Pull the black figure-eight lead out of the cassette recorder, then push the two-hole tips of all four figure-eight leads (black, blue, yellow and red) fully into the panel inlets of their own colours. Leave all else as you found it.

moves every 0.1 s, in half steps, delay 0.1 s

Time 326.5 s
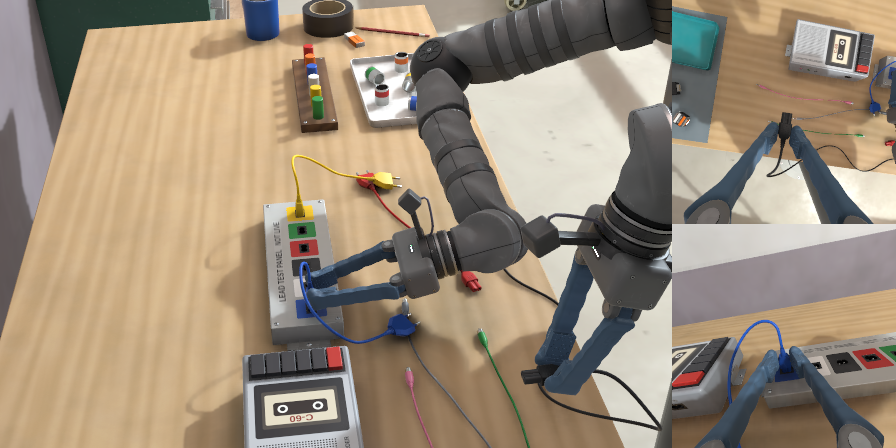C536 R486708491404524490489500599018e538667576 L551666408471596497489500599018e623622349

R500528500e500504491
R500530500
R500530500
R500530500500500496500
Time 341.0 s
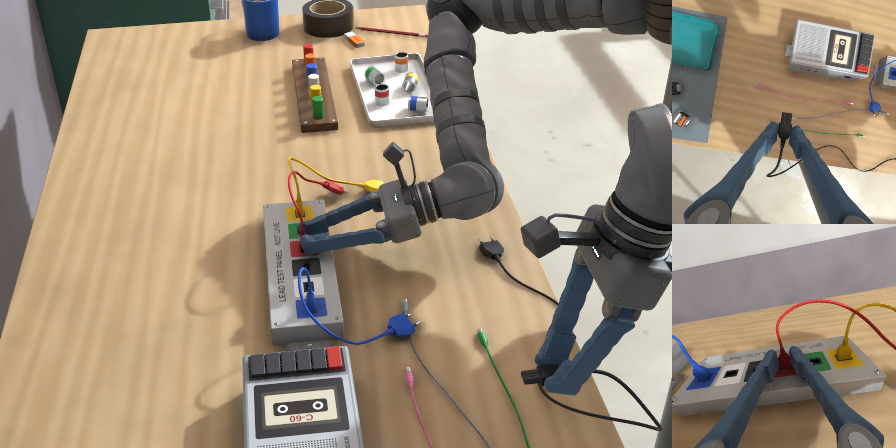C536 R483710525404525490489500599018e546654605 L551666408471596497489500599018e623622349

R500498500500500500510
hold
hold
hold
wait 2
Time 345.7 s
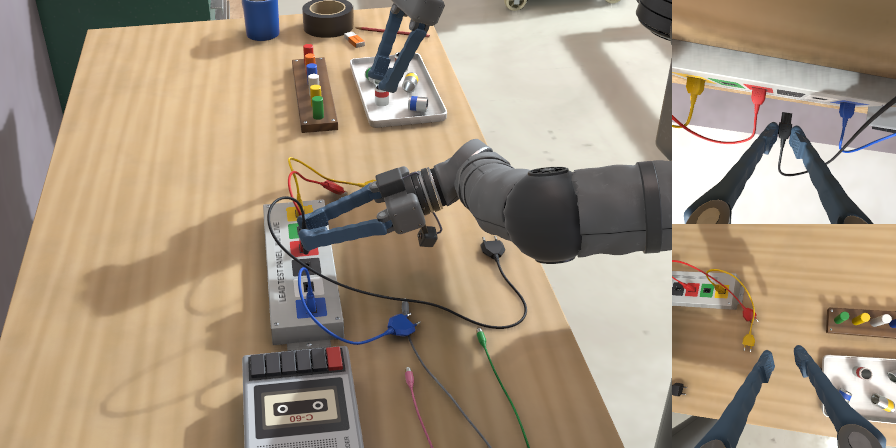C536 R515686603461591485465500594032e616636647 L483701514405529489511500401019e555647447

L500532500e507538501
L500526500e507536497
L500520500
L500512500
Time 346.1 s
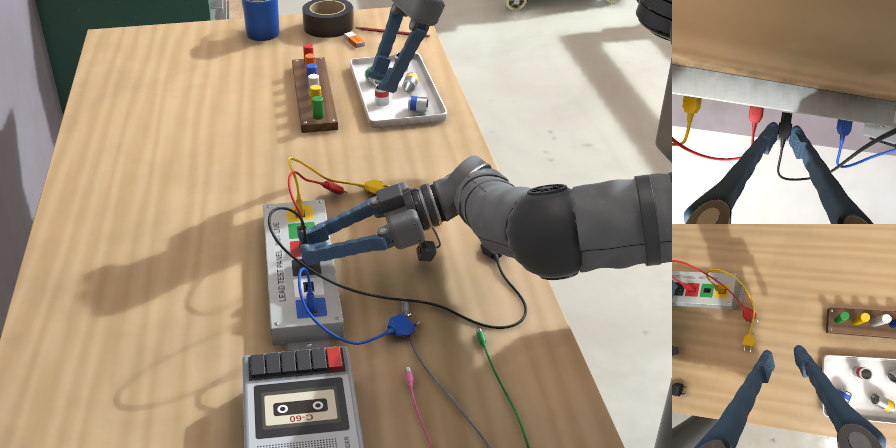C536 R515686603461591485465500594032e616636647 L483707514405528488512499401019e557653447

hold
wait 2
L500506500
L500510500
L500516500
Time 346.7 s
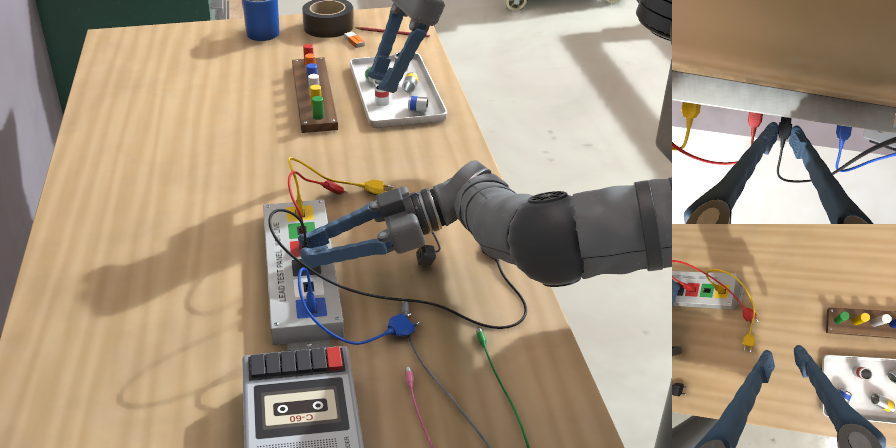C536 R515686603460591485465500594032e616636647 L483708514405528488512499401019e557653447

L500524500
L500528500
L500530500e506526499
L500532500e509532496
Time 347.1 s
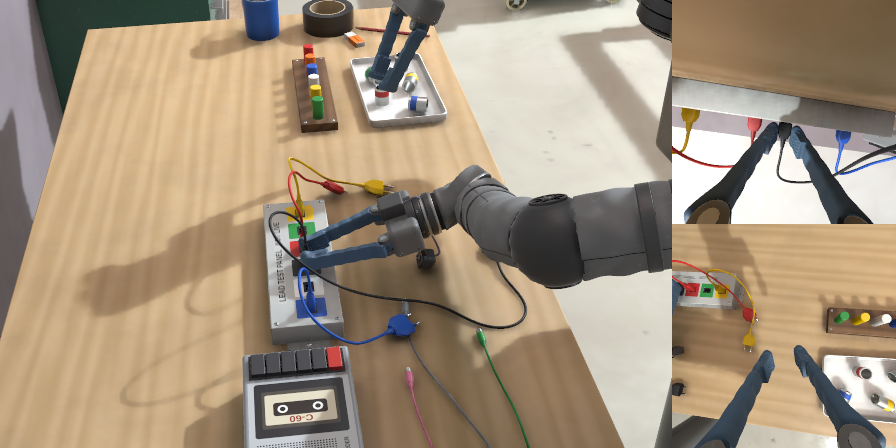C536 R515686603460591485465500594032e616636647 L483709514404527488512499401019e557655447

L502530499e508532494
L502524499e506522495
hold
L502518499
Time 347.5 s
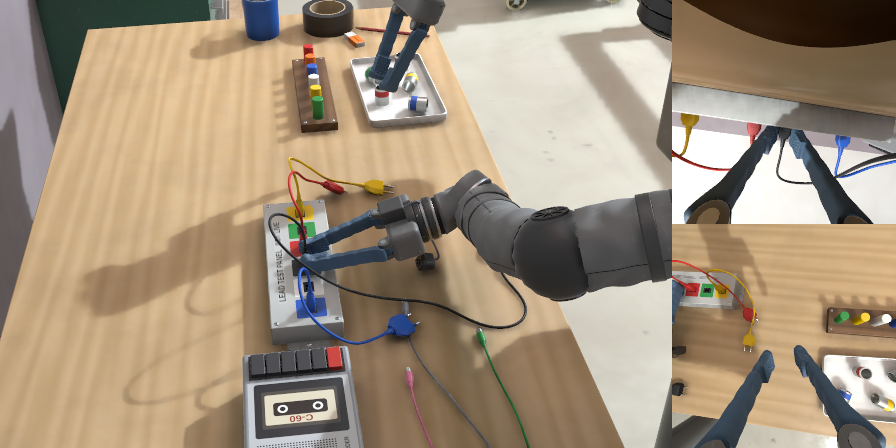C536 R515686603460591485465500594032e616636647 L483710514404526488512499401018e558659446

L502512499
L502506499
L502500499
L502498499
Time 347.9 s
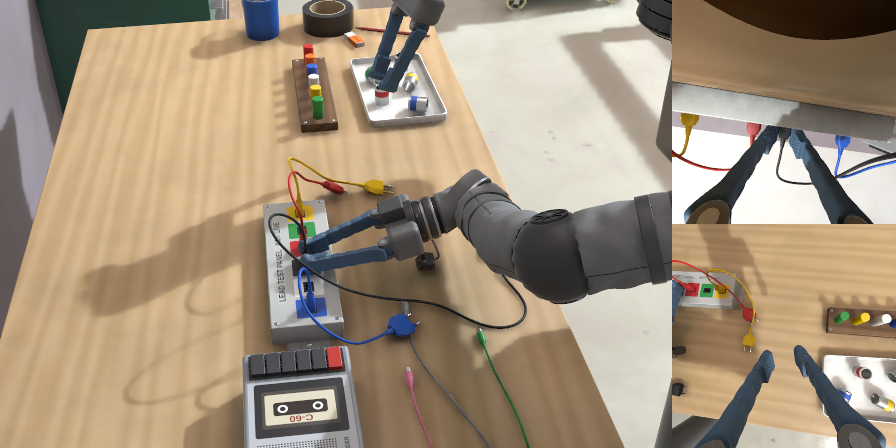C536 R515686603460591485465500594032e616636647 L483710514404527488512499401019e558659446

hold
hold
L502498499500500500510
hold
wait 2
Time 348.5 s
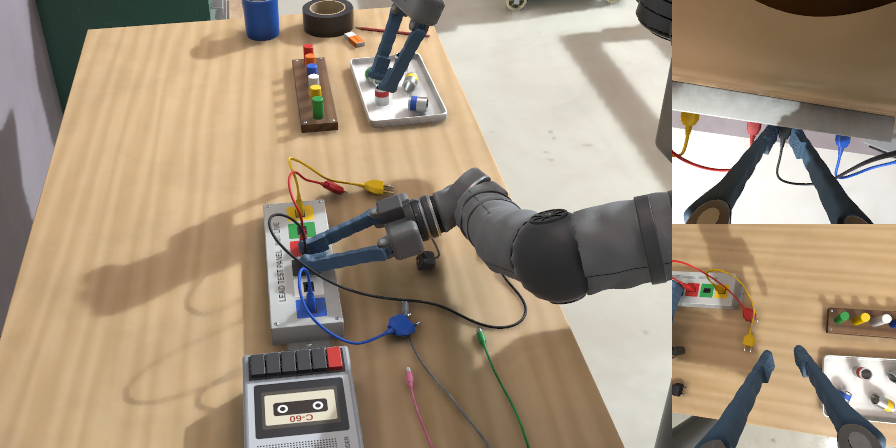C536 R515686603461591485465500594032e616636647 L483710514405528489512500401019e558658446

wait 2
R500500500
L503498501
L510496502
L526488504500500496500
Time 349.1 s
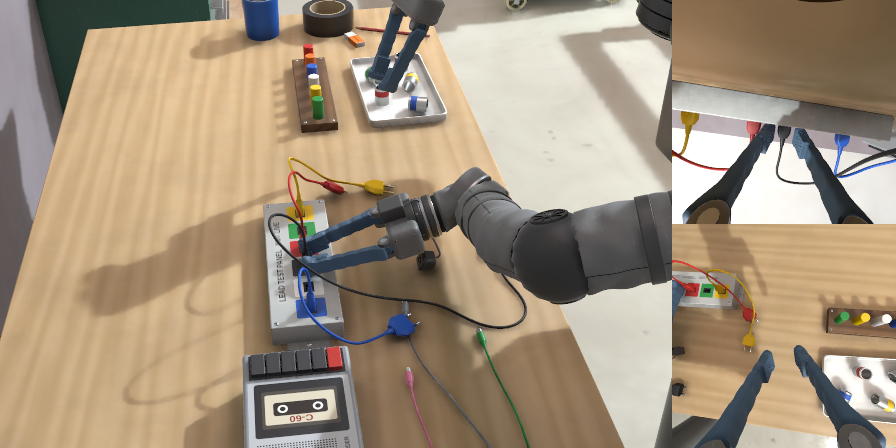C536 R515686603461591485465500594032e616636647 L484710514405528489512499401029e558658445

L544480504500500491503
L564464506502500479500
L580448503505500467500e492480464
L592432495505500454500e490470454
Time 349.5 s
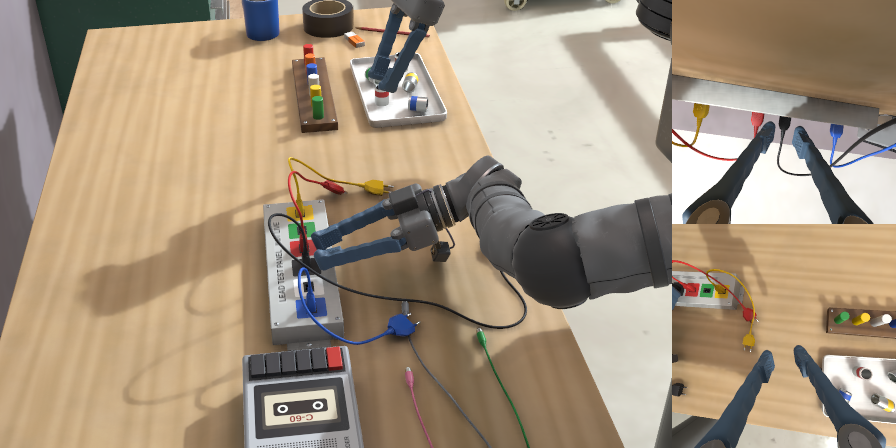C536 R515686603461591485465500594032e616636647 L492706514407535489511499401029e557657441

L596422484506500447500e489464452
L588424477504500447500e491462456
L577432476505500454500
L554450479504500465500
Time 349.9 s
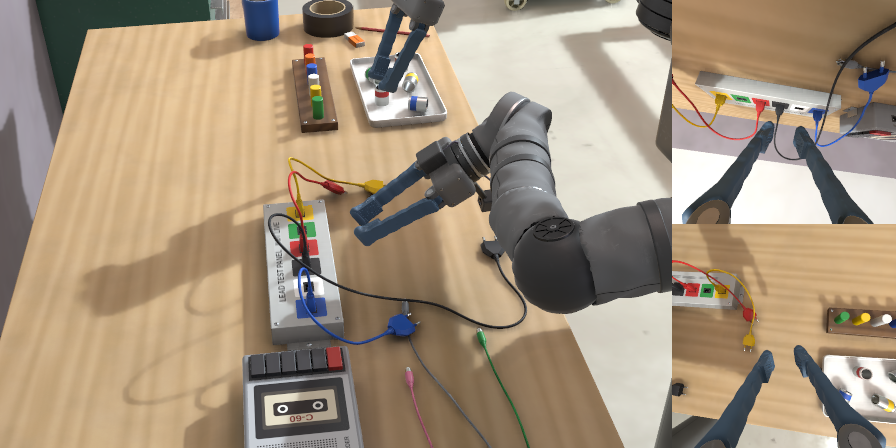C536 R515686603460591485465500594032e616636647 L507694512421561492511500401032e556651433

L535468484503500477500
hold
hold
hold
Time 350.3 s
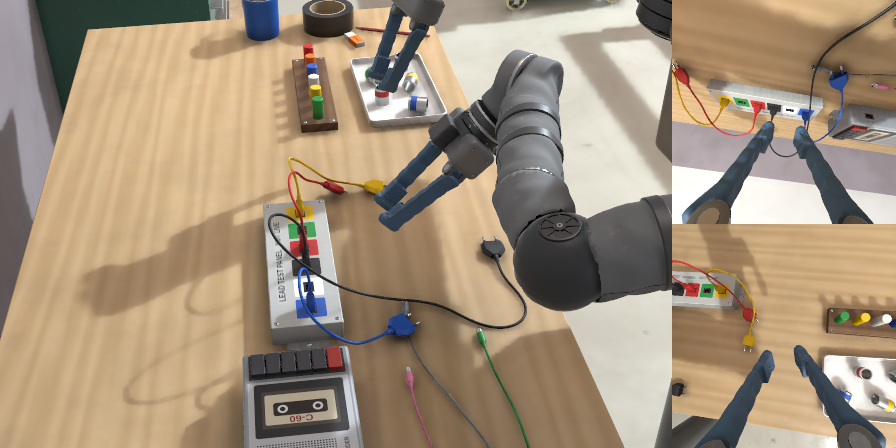C536 R515686603460591485465500594032e616636647 L513688509429571493510500400032e555648431

L500500500
hold
hold
hold
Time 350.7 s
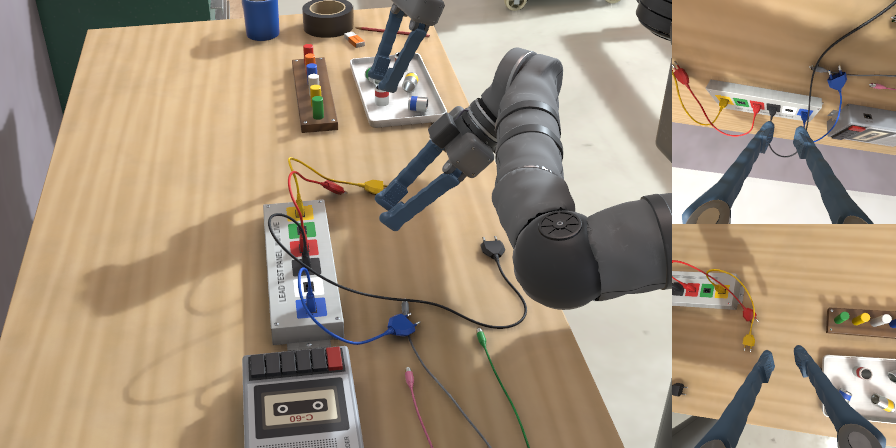C536 R515686603461591485465500594032e616636647 L513688509430571493510500401032e555648431

hold
hold
hold
hold
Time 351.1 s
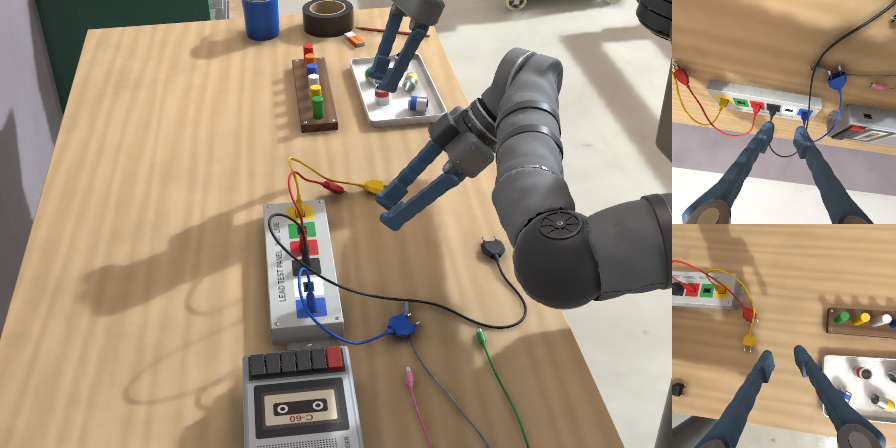C536 R515686603461591485465500594032e616636647 L513688509430571493510500401032e555648431

done
